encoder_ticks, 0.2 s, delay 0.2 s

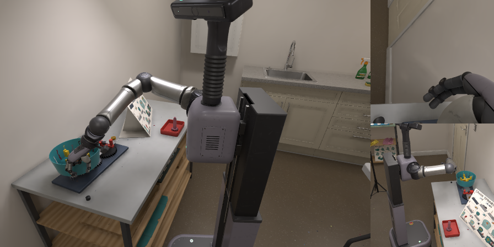R joints 103 30 66 102 -115 -46 58, 528 26 140, 0 -1 -100, 88 48 -1, 30, tips 13 18 104, 20 60 105, 5 61 105, -8 33 55. Torso joints 792. Base. Camera 136 623 688, 0 -88 -47, -100 -1 3
3220,2389,2796,3211,743,1524,2705,30,13,18,104,20,60,105,5,61,105,-8,33,55,792,0,0,2048

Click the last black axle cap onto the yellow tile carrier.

3113,2342,2749,3163,573,1560,2850,31,13,17,104,20,61,105,5,62,105,-8,33,56,792,0,0,2048
